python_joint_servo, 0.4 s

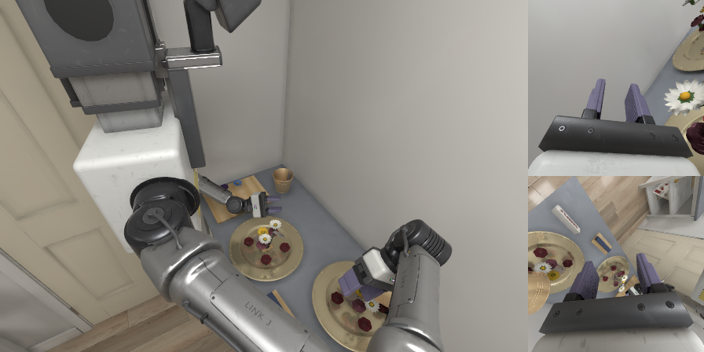R joints 94 58 -103 103 -65 105 -38, 413 -332 409, -58 2 -82, -81 11 58, 60. L joints -15 29 -38 112 62 30 67, 366 122 222, 92 -35 19, -1 -49 -87, 34. Torso joints 670. Base. Camera 151 -542 975, 17 73 -66, 97 -23 0
right.servo_j([1.635, 1.020, -1.791, 1.797, -1.128, 1.830, -0.663])
right.gripper.move(0.060)
left.servo_j([-0.270, 0.506, -0.671, 1.958, 1.087, 0.520, 1.161])
left.gripper.move(0.034)
torso.move(0.670)
base.move(0.000, 0.000, 0.000)

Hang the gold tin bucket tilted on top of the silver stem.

left.servo_j([-0.325, 0.407, -0.411, 2.006, 1.238, 0.105, 0.819])
